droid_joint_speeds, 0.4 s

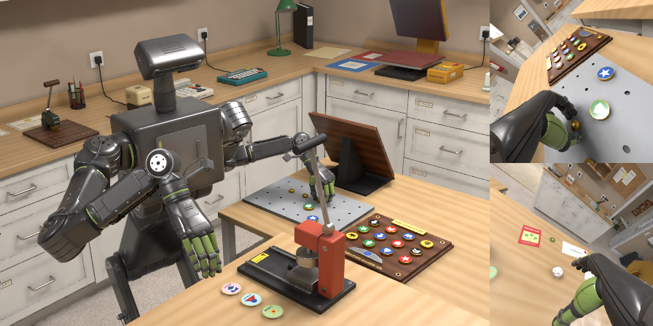R joints 71 43 -45 112 -125 103 -131, 504 -204 1114, 0 0 -100, 100 0 0, 96, tips 15 -12 123, 21 106 124, 4 106 125, -13 107 122, -28 104 102. L joints -44 13 76 105 76 -77 -52, 65 569 828, 0 -1 -100, -99 -16 0, 28, tips 15 -25 124, 24 -69 126, 7 -67 125, -10 -40 66, -21 -40 59. Torso joints 452. Base. Camera 1467 -763 1822, -75 53 -40, 59 80 -4

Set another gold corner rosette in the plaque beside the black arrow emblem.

[0.00, 0.00, 0.00, 0.00, 0.00, 0.00, 0.00, 0.00, 0.000, 0.000, 0.000, 0.000, 0.000, 0.000, 0.000, 0.000, 0.000, 0.000, 0.000, 0.000, 0.000, 0.000, 0.000, 0.00, 0.00, 0.00, 0.00, 0.00, 0.00, 0.00, 0.80, 0.000, 0.002, 0.001, 0.001, 0.014, -0.001, 0.000, 0.016, 0.000, 0.000, 0.000, 0.000, 0.000, 0.000, 0.000, 0.000, 0.000, 0.000, 0.000]
